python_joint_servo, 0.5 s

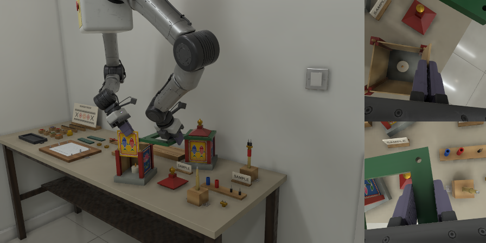R joints 38 48 -123 112 -32 -51 -84, 222 -189 233, 48 34 -81, 59 -81 1, 27. L joints 6 23 -107 106 -36 -71 -103, 65 -12 235, 47 -35 -81, -60 -80 0, 2. Torso joints 749. Base. Camera -146 -1347 610, 31 92 -24, 94 -33 -3
right.servo_j([0.658, 0.832, -2.147, 1.953, -0.554, -0.888, -1.461])
right.gripper.move(0.027)
left.servo_j([0.109, 0.404, -1.868, 1.846, -0.630, -1.243, -1.792])
left.gripper.move(0.002)
torso.move(0.749)
base.move(0.000, 0.000, 0.000)

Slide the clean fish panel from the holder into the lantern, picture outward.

right.servo_j([0.658, 0.832, -2.147, 1.953, -0.555, -0.886, -1.460])
right.gripper.move(0.001)
left.servo_j([0.086, 0.343, -1.857, 1.566, -0.687, -1.070, -1.651])
left.gripper.move(0.000)
